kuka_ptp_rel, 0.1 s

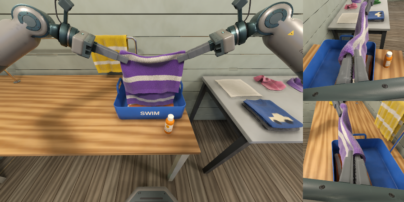R joints 90 55 -57 112 -63 61 -14, 573 -123 343, 23 84 -49, 96 -27 0, 3. L joints 95 56 -65 114 117 -55 -11, 569 111 340, 26 -83 -49, -95 -30 0, 5. Torso joints 564. Base. Head 0 42. Camera 139 0 496, 74 0 -67, 0 -100 0

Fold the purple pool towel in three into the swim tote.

R: PTP_REL {A1 -0.79, A2 -0.43, A3 -0.20, A4 -0.86, A5 -0.20, A6 0.18, A7 -1.44}
R: GRIP(0.3)
L: PTP_REL {A1 -0.83, A2 -0.49, A3 -0.14, A4 -0.93, A5 -0.12, A6 -0.38, A7 -1.51}
L: GRIP(4.1)
